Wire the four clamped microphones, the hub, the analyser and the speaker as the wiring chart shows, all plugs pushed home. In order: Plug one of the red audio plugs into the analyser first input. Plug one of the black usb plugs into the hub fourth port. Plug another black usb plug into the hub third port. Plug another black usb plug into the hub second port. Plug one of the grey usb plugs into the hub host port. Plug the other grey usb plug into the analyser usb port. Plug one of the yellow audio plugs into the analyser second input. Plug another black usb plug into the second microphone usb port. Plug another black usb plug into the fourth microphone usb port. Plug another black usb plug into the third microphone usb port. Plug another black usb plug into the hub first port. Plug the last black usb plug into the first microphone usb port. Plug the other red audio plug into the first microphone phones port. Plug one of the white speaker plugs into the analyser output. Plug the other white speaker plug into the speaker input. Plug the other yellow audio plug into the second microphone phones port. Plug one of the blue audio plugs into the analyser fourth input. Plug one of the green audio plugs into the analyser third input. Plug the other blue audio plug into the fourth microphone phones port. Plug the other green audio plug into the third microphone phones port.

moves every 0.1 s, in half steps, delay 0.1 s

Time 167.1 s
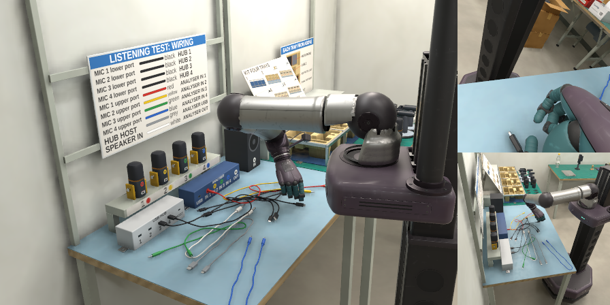C520 R550671595517599504519501402010t517530606i518565608m506544574r490540566l479540559e501581549

hold
hold
hold
hold
hold
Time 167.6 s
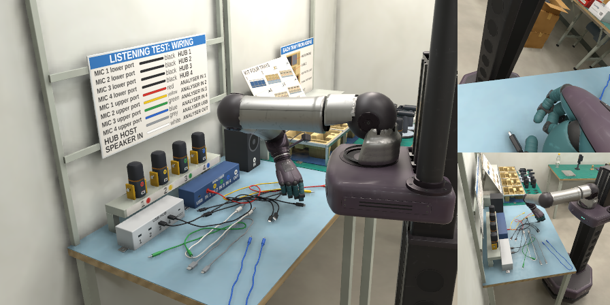C520 R550671595517599504519501402010t517530606i518565608m506544574r490540566l479540559e501581549

hold
hold
hold
hold
hold
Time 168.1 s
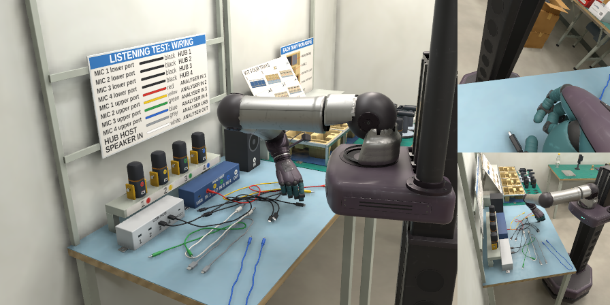C520 R550671595517599504519501402010t517530606i518565608m506544574r490540566l479540559e501581549

hold
hold
hold
hold
hold
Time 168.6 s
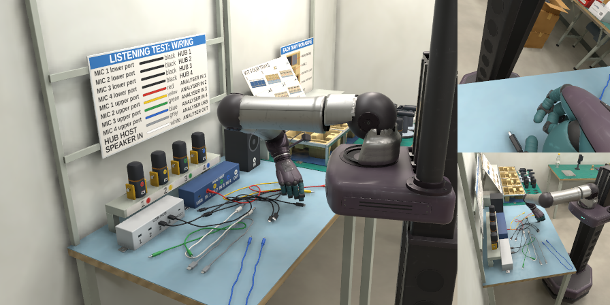C520 R550671595517599504519501402010t517530606i518565608m506544574r490540566l479540559e501581549

R496498499500490500500t500502500e495506487
R488496500500480500500t501505498i501495498m500500499r500500499e491506476
R478494499500464500500t500503500i500496500m500500501r499500500e486506460
R470492498500454500500t501504498i501495498m500500499r500500499e482502447
R464490499500442500500t500500501i500499501m500500501r500500501e479504432
